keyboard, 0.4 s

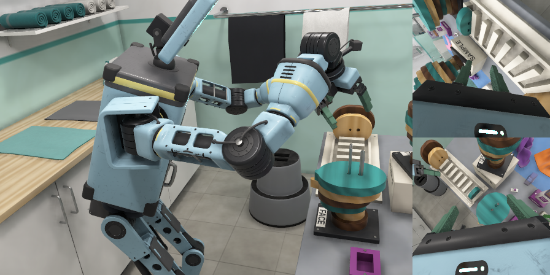R 345 388 998, 46 82 34, 58 0 -81, 110. L 416 607 1349, 36 62 -70, 26 66 71, 42. Base. Camera 765, -4 42 91, 99 10 0

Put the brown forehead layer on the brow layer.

L> d32 f3 w87 i15 l5
